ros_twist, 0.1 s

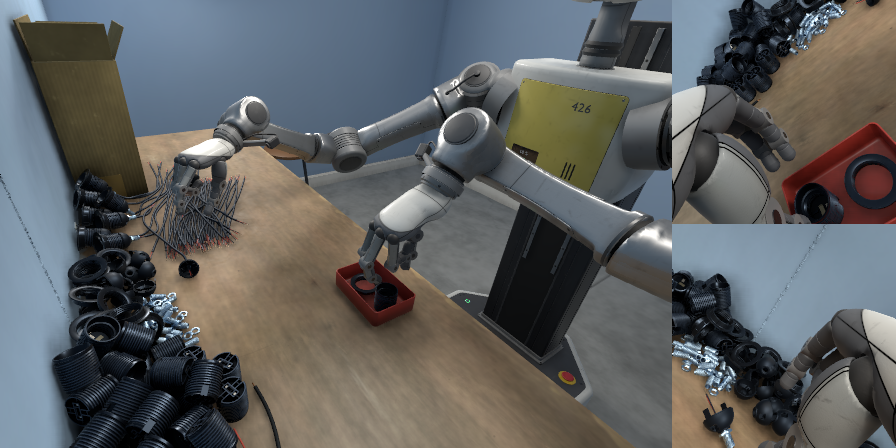R 829 -265 111, 37 25 -90, 82 37 44, 32, tips 13 17 134, 17 84 136, 7 47 80, -11 43 71. L 597 47 93, 0 0 -100, -100 2 0, 48, tips 13 -19 134, 25 -83 135, 6 -82 135, -11 -43 71. Camera 934 392 455, -47 -72 -51, -85 53 4

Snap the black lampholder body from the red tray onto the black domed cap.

right_twist: {linear: {x: 0.083, y: -0.002, z: -0.077}, angular: {x: 1.09, y: 1.07, z: -0.77}}
right_gripper: {position: 0.032}
right_thumb: {thumb_x: 0.000, thumb_y: 0.000, thumb_z: 0.000}
right_index: {index_x: 0.000, index_y: 0.000, index_z: 0.000}
right_middle: {middle_x: 0.000, middle_y: 0.000, middle_z: 0.000}
right_ring: {ring_x: 0.000, ring_y: 0.000, ring_z: 0.000}
left_twist: {linear: {x: 0.000, y: 0.001, z: 0.000}, angular: {x: 0.00, y: 0.00, z: 0.00}}
left_gripper: {position: 0.048}
left_thumb: {thumb_x: 0.000, thumb_y: 0.000, thumb_z: 0.000}
left_index: {index_x: 0.000, index_y: 0.000, index_z: 0.000}
left_middle: {middle_x: 0.000, middle_y: 0.000, middle_z: 0.000}
left_ring: {ring_x: 0.000, ring_y: 0.000, ring_z: 0.000}
